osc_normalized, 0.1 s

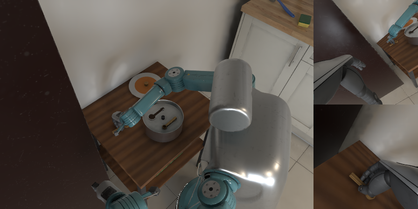R 612 -56 17, 0 0 -100, 86 -51 0, 12, tips 15 33 125, 24 60 125, 7 60 126. L 386 360 338, 0 0 -100, -94 34 0, 96, tips 15 12 123, 21 -106 124, 4 -106 125. Base. Camera 184 527 1116, 22 -57 -79, -93 -36 0

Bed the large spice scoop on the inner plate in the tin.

[0.000, -0.002, -0.002, 0.000, 0.000, 0.000, 1.00, 0.000, 0.012, -0.002, 0.000, 0.000, 0.000, 0.000, 0.000, 0.000, 0.000, 0.000, 0.000, 0.000, 0.000, 0.000, -1.00, 0.000, 0.000, 0.000, 0.000, 0.000, 0.000, 0.000, 0.000, 0.000, 0.000, 0.000, 0.000]
